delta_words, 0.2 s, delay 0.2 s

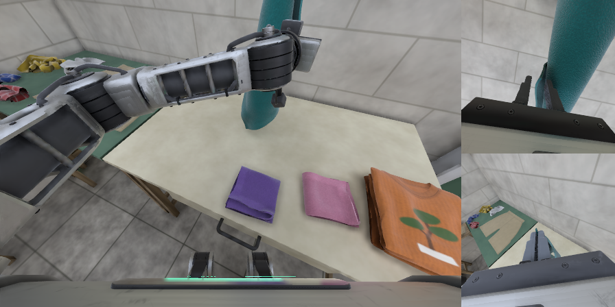R 116 -113 470, -39 47 79, 90 1 44, 3. L 148 125 424, 44 14 89, -90 0 45, 27. Base. Head 0 52. Camera 1237, 0 79 62, 100 0 0

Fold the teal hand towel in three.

R right 0 tipaway 0 close 1 L right 0 B500500500
